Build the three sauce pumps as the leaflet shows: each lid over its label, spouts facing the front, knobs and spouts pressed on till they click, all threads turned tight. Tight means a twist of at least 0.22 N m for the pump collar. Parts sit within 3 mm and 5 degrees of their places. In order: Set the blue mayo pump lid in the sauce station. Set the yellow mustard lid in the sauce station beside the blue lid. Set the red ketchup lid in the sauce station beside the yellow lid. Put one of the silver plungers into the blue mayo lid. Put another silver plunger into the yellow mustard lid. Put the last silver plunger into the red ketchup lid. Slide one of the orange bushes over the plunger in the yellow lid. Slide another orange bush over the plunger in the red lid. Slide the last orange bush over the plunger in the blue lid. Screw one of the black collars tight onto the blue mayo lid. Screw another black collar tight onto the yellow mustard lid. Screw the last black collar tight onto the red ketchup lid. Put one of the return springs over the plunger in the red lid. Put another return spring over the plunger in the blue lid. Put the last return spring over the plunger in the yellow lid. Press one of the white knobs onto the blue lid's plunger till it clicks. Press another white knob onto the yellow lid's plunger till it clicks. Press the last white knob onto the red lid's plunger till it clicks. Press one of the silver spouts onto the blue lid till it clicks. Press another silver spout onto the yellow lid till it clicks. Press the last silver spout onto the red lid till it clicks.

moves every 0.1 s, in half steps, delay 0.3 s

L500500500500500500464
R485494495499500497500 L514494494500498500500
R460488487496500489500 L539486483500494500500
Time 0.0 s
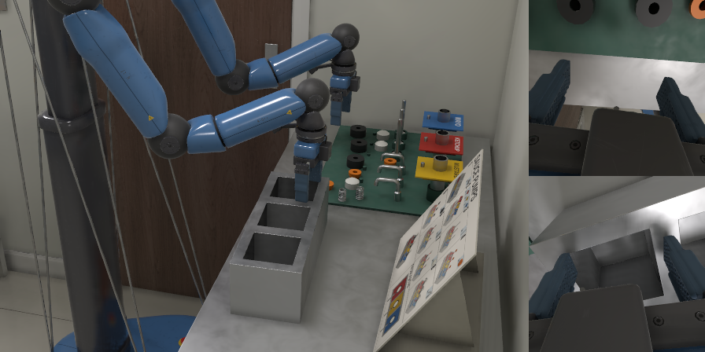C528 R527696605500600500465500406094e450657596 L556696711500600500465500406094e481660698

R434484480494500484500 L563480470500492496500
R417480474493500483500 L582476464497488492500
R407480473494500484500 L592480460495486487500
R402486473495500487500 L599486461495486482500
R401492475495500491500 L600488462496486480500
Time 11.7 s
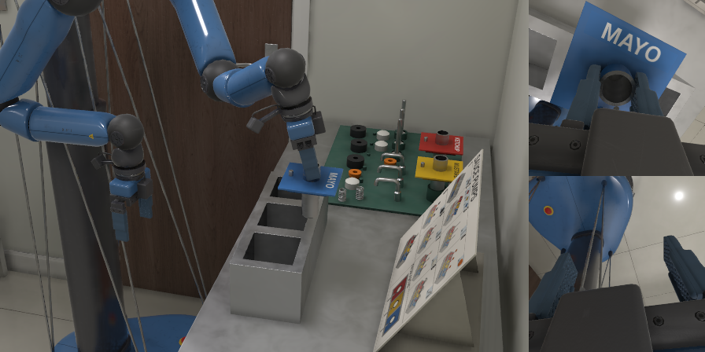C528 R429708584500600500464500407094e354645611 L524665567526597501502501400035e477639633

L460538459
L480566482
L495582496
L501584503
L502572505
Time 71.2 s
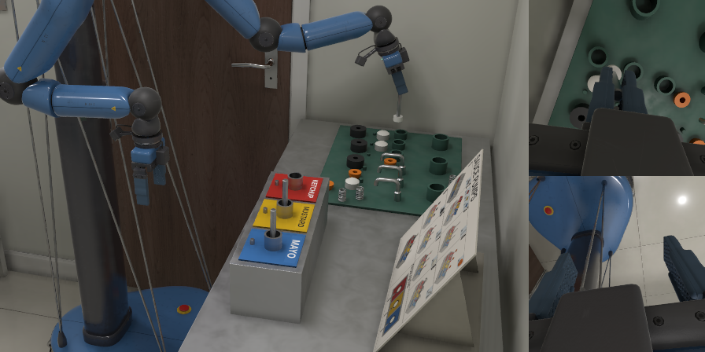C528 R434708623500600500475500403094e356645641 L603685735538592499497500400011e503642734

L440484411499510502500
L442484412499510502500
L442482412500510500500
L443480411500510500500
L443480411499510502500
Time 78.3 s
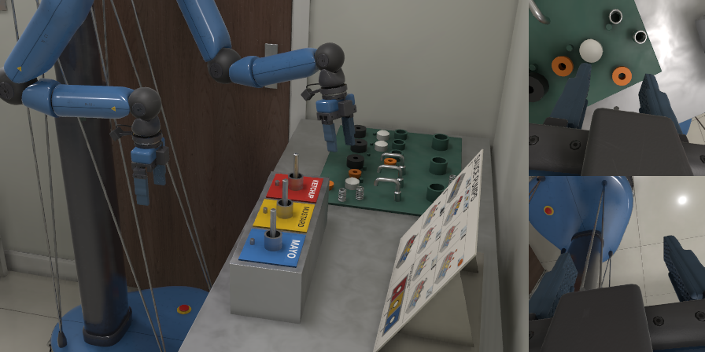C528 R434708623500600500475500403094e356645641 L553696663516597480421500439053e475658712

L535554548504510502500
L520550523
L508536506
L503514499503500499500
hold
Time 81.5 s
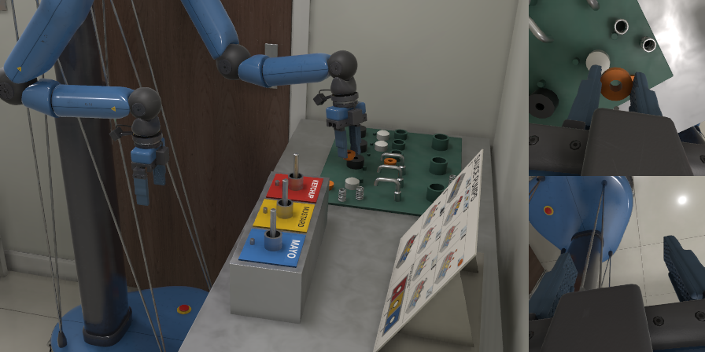C528 R433708623500600500475500403094e356645641 L556698657512598483417500444033e481654709

L460454417499492502500
L460454417500494500500
L458456416500494500500
L457458415500492500500
L456460417498492499500
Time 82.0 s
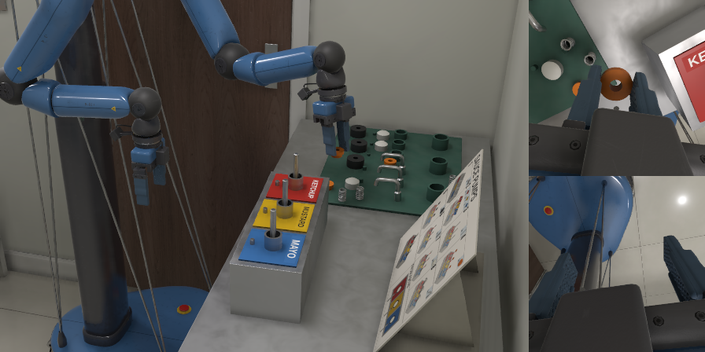C528 R434708623500600500475500403094e356645641 L546685634513598484421500439033e481649697

L454460416497492501500
L454460416499492502500
L453460418500494500500
L452458419500494500500
L450458418500494500500
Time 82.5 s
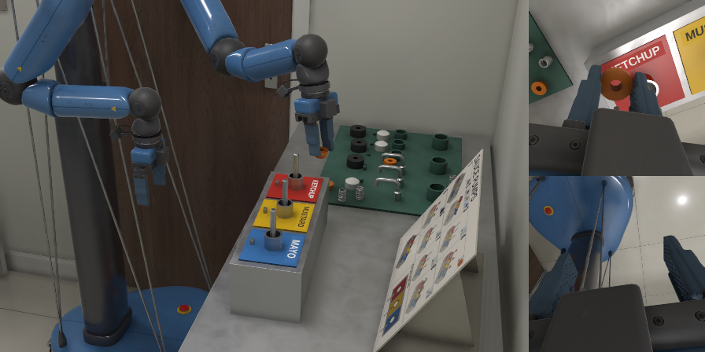C528 R434708623500600500475500403094e356645641 L533674610514598484426500433033e479642682

L451460417500494500500
L450468418498494499500
L456488430498494499500
L466512446500494500500
L480530468
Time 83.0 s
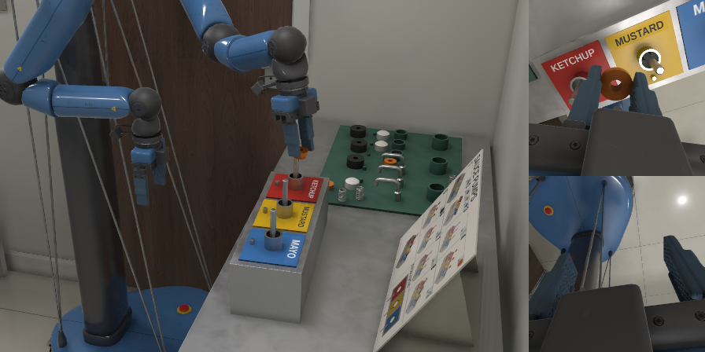C528 R434708623500600500475500403094e356645641 L520663587515598486430500429033e476628666

L494538488
L500528500
hold
hold
hold
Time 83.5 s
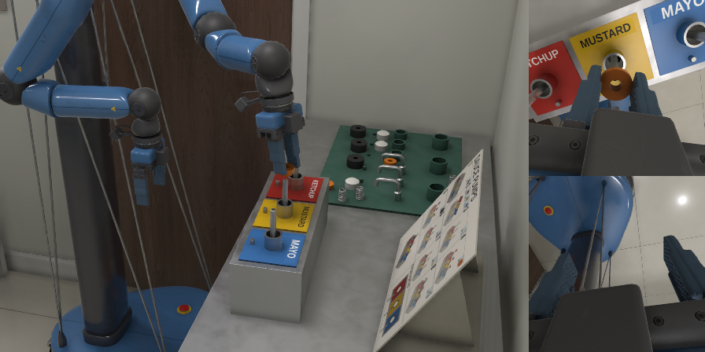C528 R433708623500600500475500403094e356645641 L514668577516598486433500426033e473619658

L497502501
L496506500500502500500
L497514501
L499520502
L500530500
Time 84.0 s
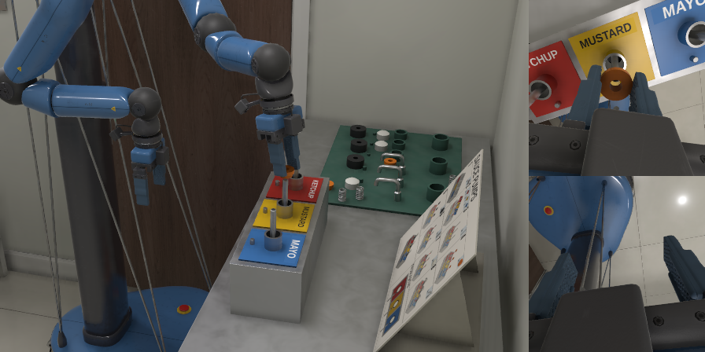C528 R433708623500600500475500403094e356645641 L513670578515598486432500426033e473619659

L500538500
L500550500
L500558500
L500548500
L500532500
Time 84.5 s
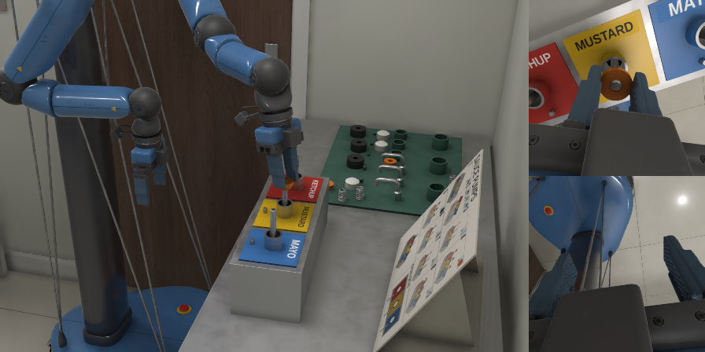C528 R434708623500600500475500403094e356645641 L513678578515598486432500427033e472620659

L500516500
hold
hold
L500500500500500500515
hold
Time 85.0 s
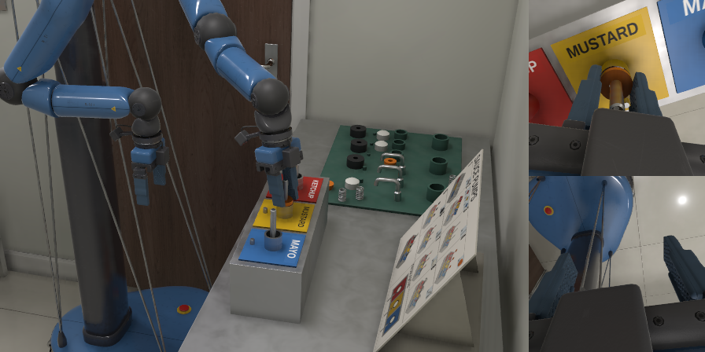C528 R434708623500600500475500403094e356645641 L513688578515598486432500427033e472619659

hold
hold
L499494502
L499470502
L500442500500500500505
L500418500
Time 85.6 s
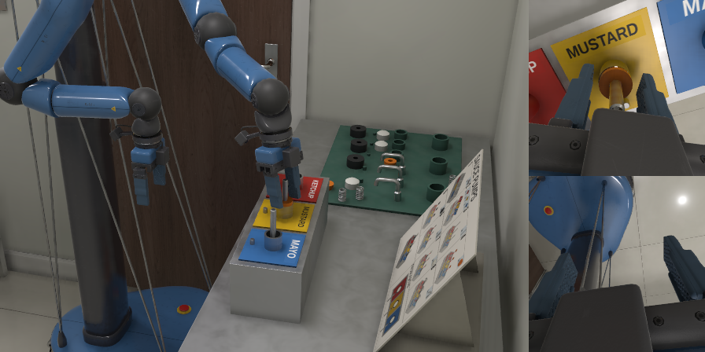C528 R434708623500600500475500403094e356645641 L513688578515598486432500427048e473619658

L502408505500498500500
L515424525500496500500
L529454545500492500500
L543492567500488500500
L553516583502486501500
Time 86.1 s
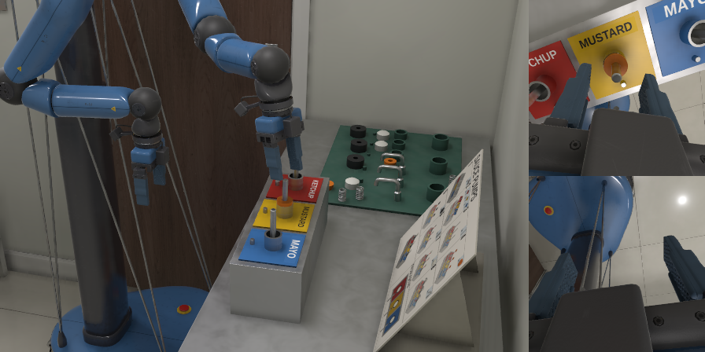C528 R433708623500600500475500403094e356645641 L514669579516598485432500426053e472621660

L553530592502484501500
L551532593500484500500
L546534593500482500500
L541534595501482498500
L536538595503484499500
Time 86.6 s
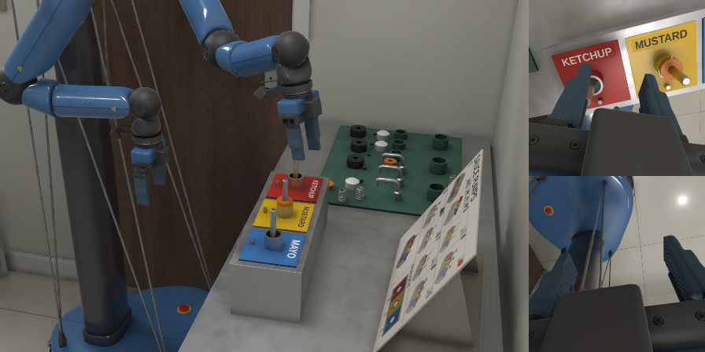C528 R434708623500600500475500403094e356645641 L525668597517598487441500419053e476633671

L530542594502484501500
L523546595500484500500
L519552595500484500500
L515554594502484501500
L512556590502486501500
